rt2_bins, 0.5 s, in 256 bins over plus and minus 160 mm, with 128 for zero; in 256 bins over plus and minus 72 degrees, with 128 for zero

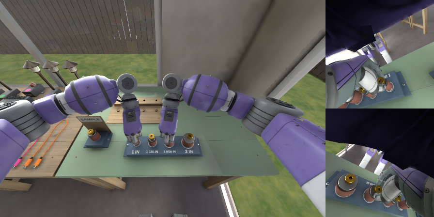R 379 -31 99, 0 1 -100, -98 20 0, 22, tips 15 29 124, 24 66 125, 6 66 125, -10 40 66. L 377 124 98, 1 -1 -100, 98 21 0, 18, tips 17 -30 124, 24 -62 125, 6 -64 125, -10 -42 57. Base. Head 0 48. Camera 151 0 528, 67 0 -74, 0 -100 0

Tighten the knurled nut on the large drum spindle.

0 128 128 128 128 128 42 249 129 139 124 127 122 126 127 123 125 128 128 126 128 128 127 128 128 214 194 129 137 130 129 123 129 127 123 129 128 128 129 128 128 128 128 128
